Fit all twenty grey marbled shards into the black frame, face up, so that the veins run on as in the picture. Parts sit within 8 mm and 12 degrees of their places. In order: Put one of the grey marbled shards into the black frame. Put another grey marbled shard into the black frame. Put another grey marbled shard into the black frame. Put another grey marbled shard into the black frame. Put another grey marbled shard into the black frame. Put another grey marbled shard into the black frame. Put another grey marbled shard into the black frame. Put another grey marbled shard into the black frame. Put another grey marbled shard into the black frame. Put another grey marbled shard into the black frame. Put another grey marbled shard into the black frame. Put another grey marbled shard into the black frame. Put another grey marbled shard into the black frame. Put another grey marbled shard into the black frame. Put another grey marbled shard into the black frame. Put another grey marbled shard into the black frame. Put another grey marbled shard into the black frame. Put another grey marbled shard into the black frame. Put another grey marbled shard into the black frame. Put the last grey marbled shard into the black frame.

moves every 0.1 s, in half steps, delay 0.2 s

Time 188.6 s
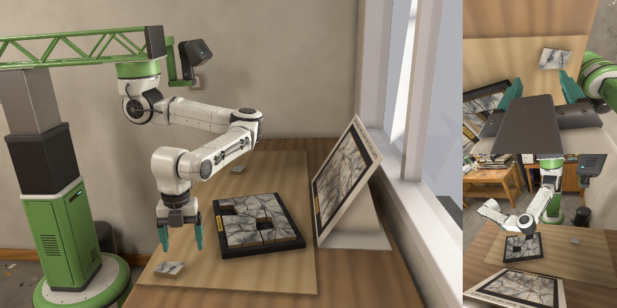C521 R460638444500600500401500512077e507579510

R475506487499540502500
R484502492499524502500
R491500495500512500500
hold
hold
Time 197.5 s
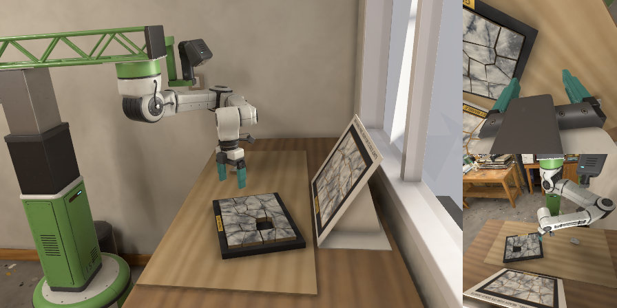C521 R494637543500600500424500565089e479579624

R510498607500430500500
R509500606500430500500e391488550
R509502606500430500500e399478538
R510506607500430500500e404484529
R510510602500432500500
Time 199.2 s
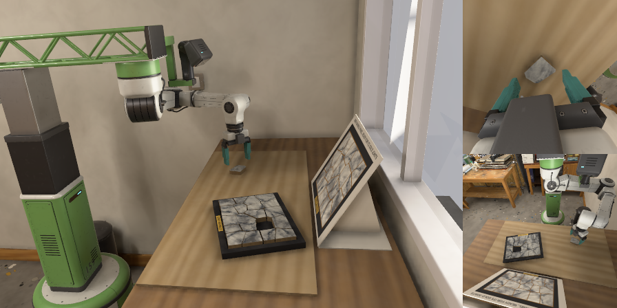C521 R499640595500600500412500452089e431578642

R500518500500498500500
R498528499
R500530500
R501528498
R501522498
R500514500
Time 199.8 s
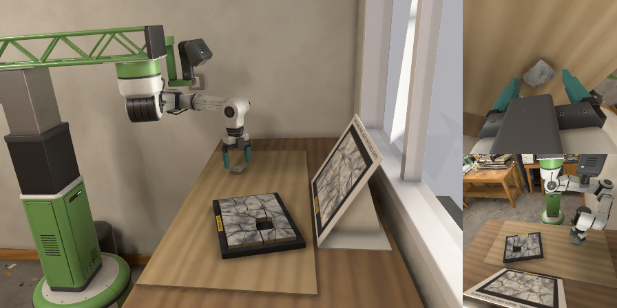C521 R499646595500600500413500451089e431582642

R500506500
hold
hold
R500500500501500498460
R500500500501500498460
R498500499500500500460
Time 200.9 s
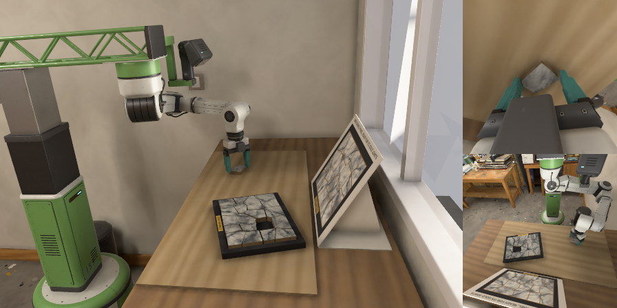C521 R499648595500600500413500451074e430583641

R500496500500500500490
R500478500500500500490e503482504
R500458500e504470505
R501450494
R503452481500498500500
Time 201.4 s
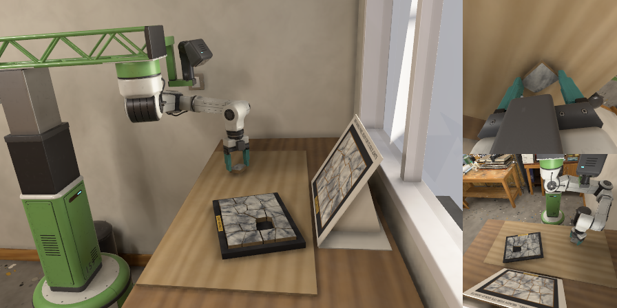C521 R499644595500600500413500451073e431580642

R507464452500494500500
R511476418500488500500
R517488389500484500500e603508479
R519494375500482500500e623510467
R520498369500482500500e632516453
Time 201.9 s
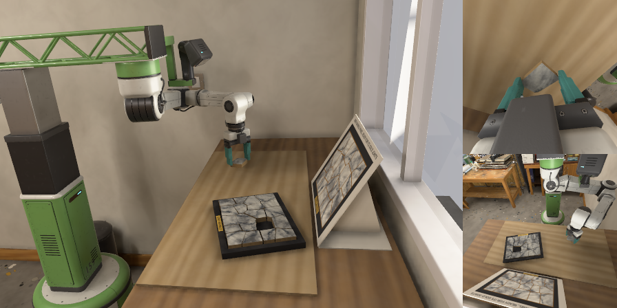C521 R501636580500600500417500444073e445578640

R520500366500482500500e635518439
R520500366498480499500e632518424
R520498366498480499500e626516412
R520498366499480502500e620514402
R520500366500482500500
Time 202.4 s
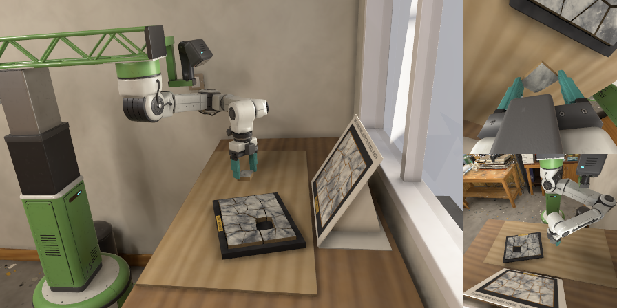C521 R507636545500600500427501431073e480582623

R520500366498482499500
R519500368498482499500
R520500369498480499500e573504376
R519502368500480500500e563500373
R519504371498482499500e550500373
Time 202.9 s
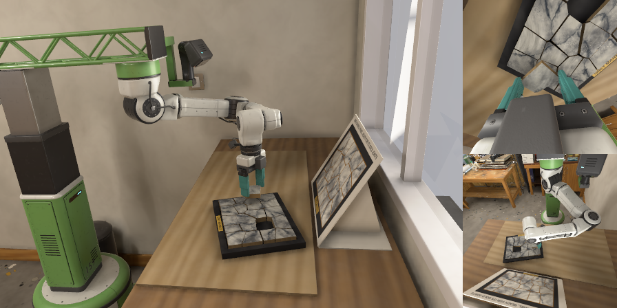C521 R512636511500600500440500420073e505585592

R519508377498484499500e536504381
R516506398498486499500e524504402
R513504423498488499500e514500424
R509502453
R505500478
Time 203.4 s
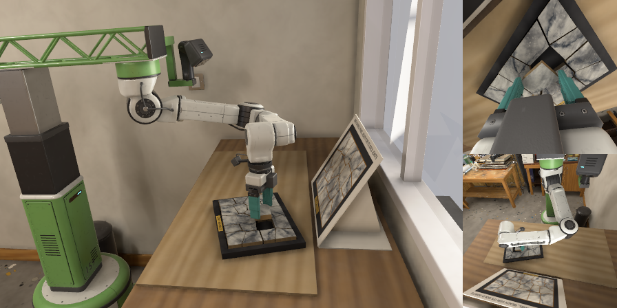C521 R516638482499600500452500412073e514585565

R502498492500498500500
R501498498
hold
hold
hold
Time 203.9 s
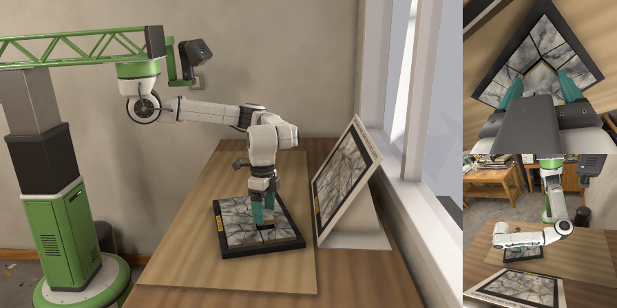C521 R517638479500600500454500411073e514585561

R499504502
R499508502501502498500
R500512500
R498514499
R498516499
R500516500
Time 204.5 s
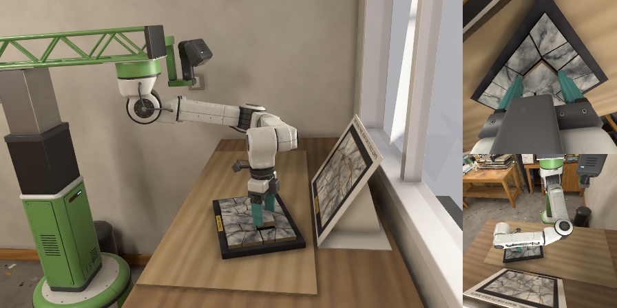C521 R517640479500600501453501412073e514586561

R500514500
R499512502
hold
R500502500
R500500500
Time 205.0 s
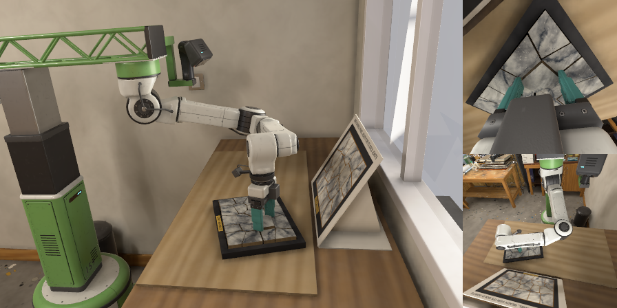C521 R517643479500600500453501412073e513588562

hold
hold
hold
R500500500500500500510
R500500500500500500507
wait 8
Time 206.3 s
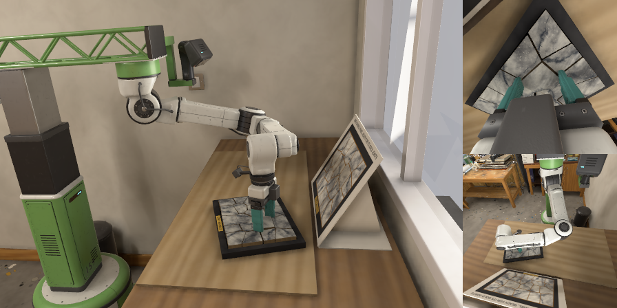C521 R517644479500600500453501412080e513589562

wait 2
R500470500500500500514
R497440501
R493424505e509460505
R482426513e508456511
R462426534e505448530
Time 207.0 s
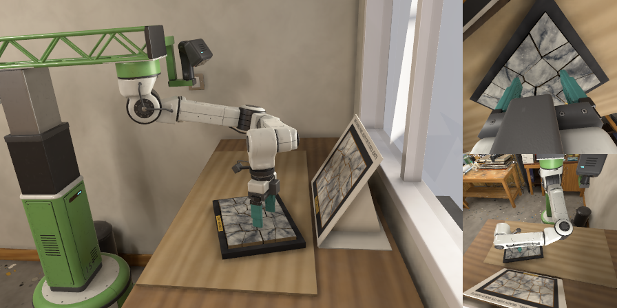C521 R517636480500600500453500412080e514584562

R441426553e501438550
R433426560e498436557
R438426556499500502500e494422551
R457432539
R477440522e494448515
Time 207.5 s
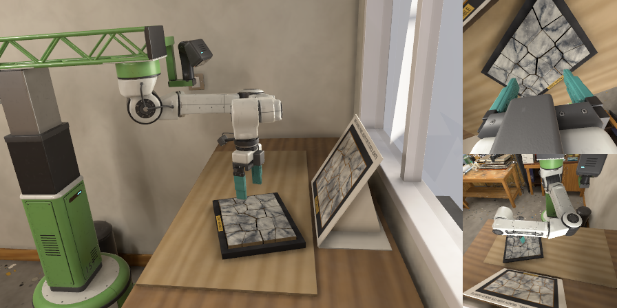C521 R504617490501600500453500412094e514567573

R490458506
R496474503
R500488500
hold
hold
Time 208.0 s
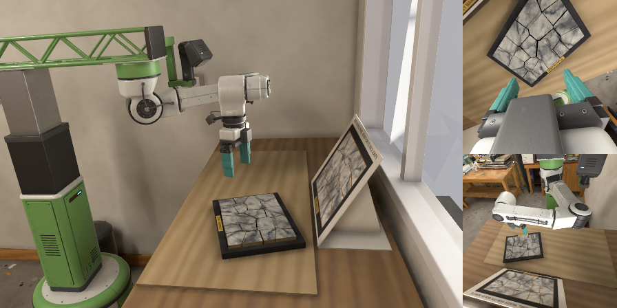C521 R500605494500600500453500412094e514560575

hold
hold
hold
hold
hold
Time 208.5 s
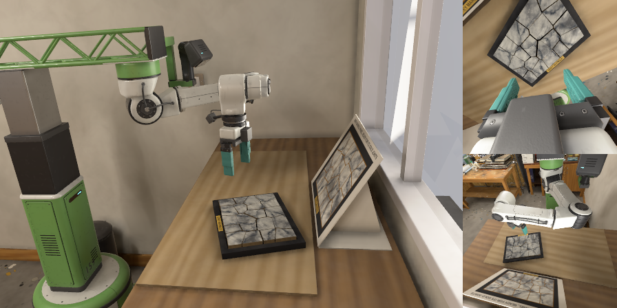C521 R500605494500600500453500412094e514560575

hold
hold
hold
hold
hold
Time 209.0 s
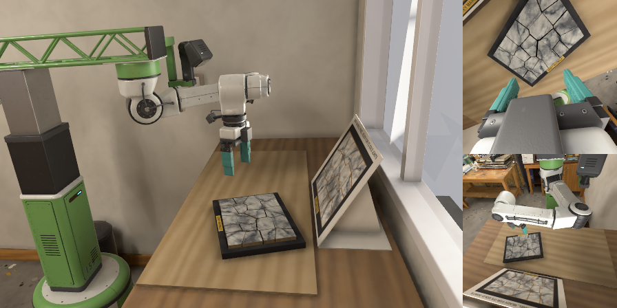C521 R500605494500600500453500412094e514560575

done
